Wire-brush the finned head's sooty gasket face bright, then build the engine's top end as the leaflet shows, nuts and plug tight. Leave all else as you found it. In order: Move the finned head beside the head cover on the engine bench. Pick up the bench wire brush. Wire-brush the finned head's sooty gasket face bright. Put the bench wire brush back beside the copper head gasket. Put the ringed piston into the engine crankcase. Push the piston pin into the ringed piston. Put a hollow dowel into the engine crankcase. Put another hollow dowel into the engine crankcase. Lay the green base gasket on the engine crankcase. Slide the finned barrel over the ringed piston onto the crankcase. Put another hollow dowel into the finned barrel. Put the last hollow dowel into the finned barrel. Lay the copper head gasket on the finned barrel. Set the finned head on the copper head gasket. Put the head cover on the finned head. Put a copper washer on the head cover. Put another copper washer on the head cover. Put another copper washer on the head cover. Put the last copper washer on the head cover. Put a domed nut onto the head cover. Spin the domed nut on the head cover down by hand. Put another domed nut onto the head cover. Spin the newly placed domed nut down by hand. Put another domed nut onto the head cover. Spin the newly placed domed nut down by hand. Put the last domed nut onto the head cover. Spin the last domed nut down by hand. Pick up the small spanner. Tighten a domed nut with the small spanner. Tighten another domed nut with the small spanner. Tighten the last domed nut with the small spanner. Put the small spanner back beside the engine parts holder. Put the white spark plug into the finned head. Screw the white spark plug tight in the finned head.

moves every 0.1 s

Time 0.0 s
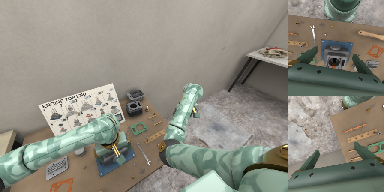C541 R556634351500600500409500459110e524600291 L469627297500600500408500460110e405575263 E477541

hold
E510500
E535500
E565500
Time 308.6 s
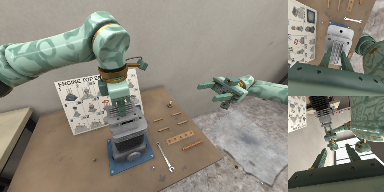C541 R553557324407487465536498407060e621540277 L480567311500600500535500406032e411528299 E500541

L499503501
L500504501
L500499500
hold
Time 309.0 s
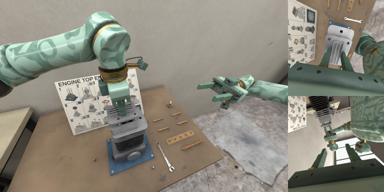C541 R553557324407487465536498407060e621540277 L481567311500600500535500406032e411528299 E500541

hold
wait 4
L499500500
L499501500
L500502500
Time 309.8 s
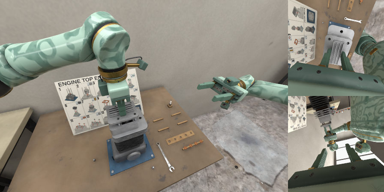C541 R553557324407487465536498407060e621540277 L480567311500600500535500406032e410528299 E500541

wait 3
L499502499
L499502500
L500502501
hold
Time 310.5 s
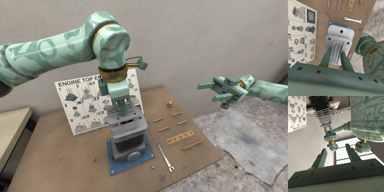C541 R553557324407487465536498407060e621540277 L480567311500600500535500406032e411528300 E500541

L501502500
L501502499
hold
L500502498
L500502497
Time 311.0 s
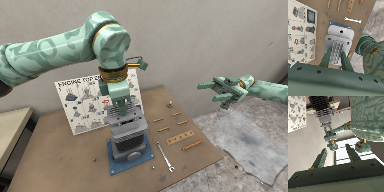C541 R553557324407487465536498407060e621540277 L481567311500600500535500406032e411528299 E500541

hold
L499501498
L498501499
L497502500
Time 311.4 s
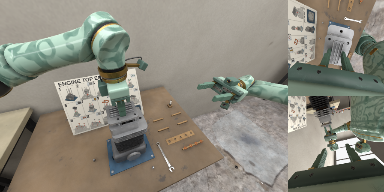C541 R553557324407487465536498407060e621540277 L480567311500600500535500406032e410528299 E500541

L498502501
L499502502
L500502503
hold
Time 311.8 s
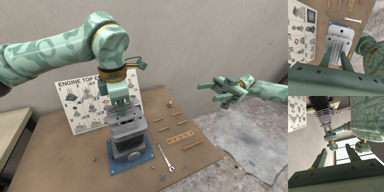C541 R553557324407487465536498407060e621540277 L480567311500600500535500406032e410528299 E500541

L501502502
L502502501
L503502500
L503502498
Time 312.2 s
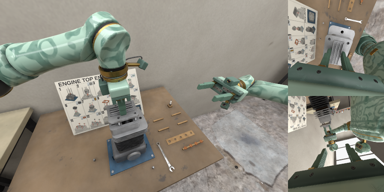C541 R553557324407487465536498407060e621540277 L481567312500600500535500406032e411528299 E500541

hold
L502501497
L501501497
L500502496
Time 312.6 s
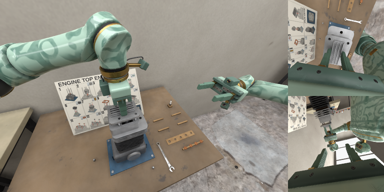C541 R553557324407487465536498407060e621540277 L481567311500600500535500406032e411528300 E500541

hold
L499502497
L498502497
L497502497
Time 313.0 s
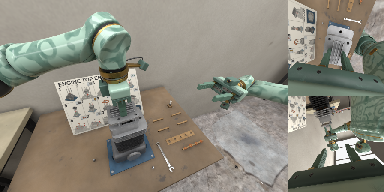C541 R553557324407487465536498407060e621540277 L481567311500600500535500406032e411528299 E500541

hold
L497502499
L497502500
L497502501
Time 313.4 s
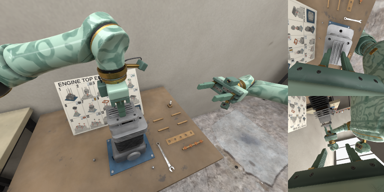C541 R553557324407487465536498407060e621540277 L480567310500600500535500406032e410528299 E500541

hold
L498502501
L498502502
hold
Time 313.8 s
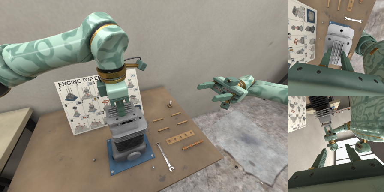C541 R553557324407487465536498407060e621540277 L480567311500600500534500406032e410528299 E500541

L499502502
L499502502
L500502502
L501502502
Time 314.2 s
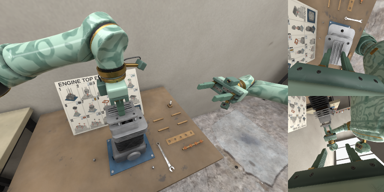C541 R553557324407487465536498407060e621540277 L479567312500600500535500406032e410528299 E500541

L501502502
L501502502
L502502501
hold
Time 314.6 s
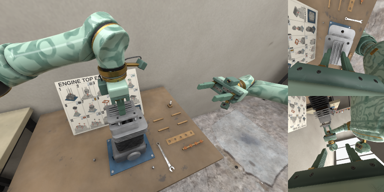C541 R553557324407487465536498407060e621540277 L480567312500600500535500406032e410528299 E500541

L502502500
L503501500
L503502499
hold
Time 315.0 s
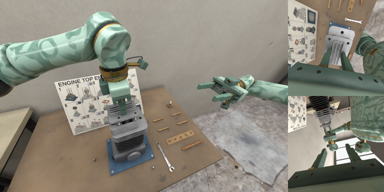C541 R553557324407487465536498407060e621540277 L481567312500600500535500406032e411528299 E500541

L501501498
L502502498
L502502497
L501501497
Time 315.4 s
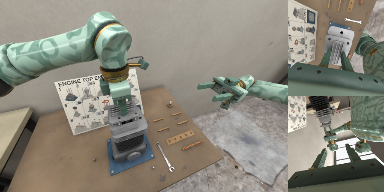C541 R553557324407487465536498407060e621540277 L481567312500600500535500406032e411528300 E500541

hold
L501502498
L500502497
hold
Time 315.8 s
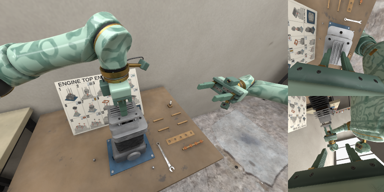C541 R553557324407487465536498407060e621540277 L481567311500600500535500406032e411528300 E500541

L500501497
L499502496
hold
hold
L498502498
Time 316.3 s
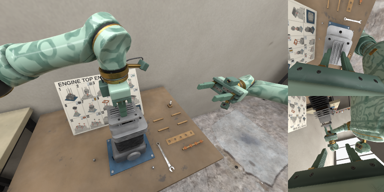C541 R553557324407487465536498407060e621540277 L481567310500600500535500406032e411528299 E500541

hold
L497502499
L497502499
L497501498
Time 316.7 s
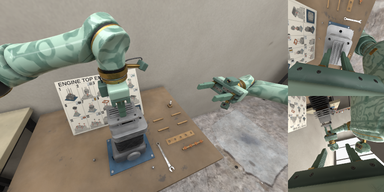C541 R553557324407487465536498407060e621540277 L481567310500600500535500406032e410528299 E500541

L497502499
L497502500
hold
L498502501
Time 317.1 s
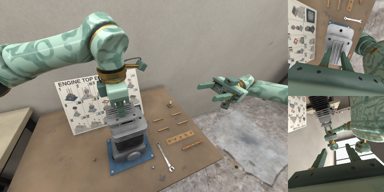C541 R553557324407487465536498407060e621540277 L480567310500600500535500406032e410528299 E500541

L498502501
L498502501
L498502502
hold
